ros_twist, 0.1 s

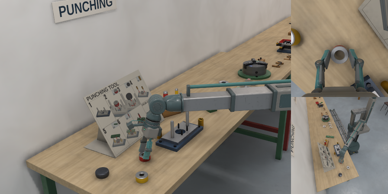R 621 -638 893, 24 -18 -95, -59 -81 0, 50. Base. Camera 1608 158 1686, -73 -57 -39, -60 80 -6

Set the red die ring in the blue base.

twist: {linear: {x: -0.049, y: 0.007, z: 0.110}, angular: {x: 0.00, y: 0.00, z: 0.09}}
gripper: {position: 0.040}
cmd_vel: {linear: {x: 0.000, y: 0.000}, angular: {z: 0.00}}
